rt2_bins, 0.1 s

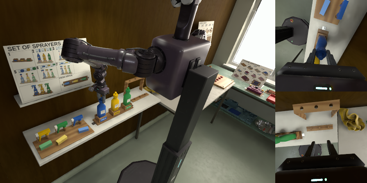R 413 -299 1052, 18 0 -98, -1 -100 0, 40. L 435 176 988, 1 -8 -100, 99 17 -1, 34. Base. Camera -351 731 1691, 55 -65 -53, -70 -70 13

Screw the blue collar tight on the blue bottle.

0 128 128 128 128 128 128 162 128 128 128 128 128 128 150 128 128 128
